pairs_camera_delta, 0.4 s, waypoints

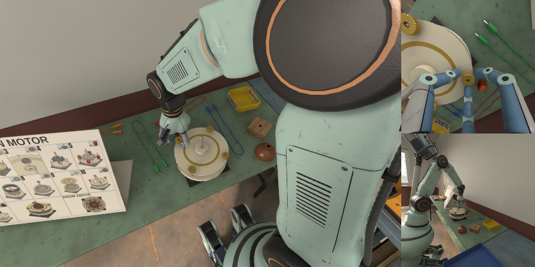R -79 21 617, 0 58 82, -66 -61 44, 34, tips 0 -25 147, 22 12 147, -21 12 147. Base. Head -25 55. Camera 623, 0 -57 -82

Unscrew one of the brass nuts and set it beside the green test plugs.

position x=+0 y=+0 z=+0 rotation rx=+0.4 ry=+30.6 rz=+43.2 grip=+1 thumb thumb_x=+0 thumb_y=+0 thumb_z=+0 index index_x=+0 index_y=+0 index_z=+0 middle middle_x=-1 middle_y=+1 middle_z=+0 | base forward=+0 left=+0 turn_left=+0.0 | head pan=-0.2 tilt=-0.1
